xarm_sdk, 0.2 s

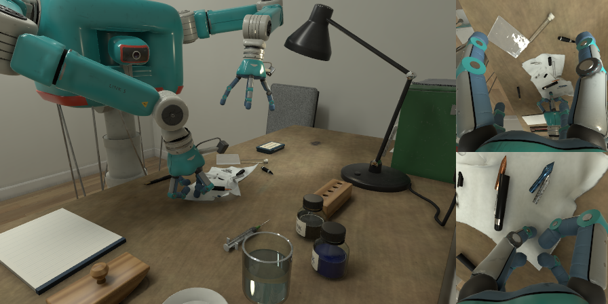R 463 -82 13, 1 28 -96, 0 -96 -28, 6, tips 0 0 123, 19 0 91, 0 19 91, -19 0 91. L 406 188 184, -2 -15 -99, 78 62 -11, 126, tips 0 73 123, 73 0 123, 0 -73 123, -73 0 123. Camera 930 -500 315, -63 72 -31, 75 66 -1
right.set_servo_cartesian([463.2, -82.1, 12.5, -163.5, -0.4, -0.3])
right.set_gripper_position(42)
right.move_thumb(0.0, -0.2, 123.5)
right.move_index(19.2, 0.0, 90.9)
right.move_middle(0.0, 19.5, 90.8)
right.move_ring(-19.2, 0.0, 90.8)
left.set_servo_cartesian([406.4, 188.4, 184.5, -173.5, 6.2, 129.3])
left.set_gripper_position(850)
left.move_thumb(0.0, 73.1, 123.4)
left.move_index(73.0, 0.0, 122.9)
left.move_middle(0.0, -73.0, 123.0)
left.move_ring(-72.7, 0.0, 123.0)

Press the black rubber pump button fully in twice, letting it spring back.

right.set_servo_cartesian([469.4, -85.1, 11.1, -163.5, -0.3, 0.7])
right.set_gripper_position(45)
right.move_thumb(0.0, 0.0, 123.6)
right.move_index(18.7, 0.0, 91.7)
right.move_middle(0.0, 19.3, 91.3)
right.move_ring(-18.5, 0.0, 91.3)
left.set_servo_cartesian([406.7, 188.3, 184.3, -173.5, 6.2, 129.3])
left.set_gripper_position(846)
left.move_thumb(0.0, 72.4, 123.3)
left.move_index(72.9, 0.0, 123.0)
left.move_middle(0.0, -72.9, 123.1)
left.move_ring(-72.6, 0.0, 122.9)
